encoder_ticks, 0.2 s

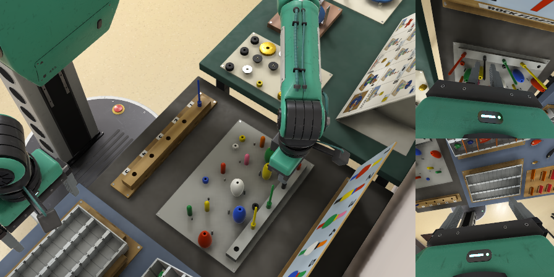R joints 113 69 -89 119 -71 106 -127, 452 -344 1063, 0 0 -100, 0 -100 0, 110. L joints 89 19 -95 76 90 -85 56, 679 70 845, 0 1 -100, 0 -100 -1, 23. Torso joints 541. Base. Camera 858 -423 1797, -33 41 -85, 79 61 -2
3338,2830,1040,3405,1241,3250,607,110,3059,2269,967,2908,3072,1084,2689,23,541,0,0,2048

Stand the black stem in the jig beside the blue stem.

3338,2829,1040,3405,1242,3251,607,110,3050,2268,965,2905,3066,1092,2689,23,541,0,0,2048
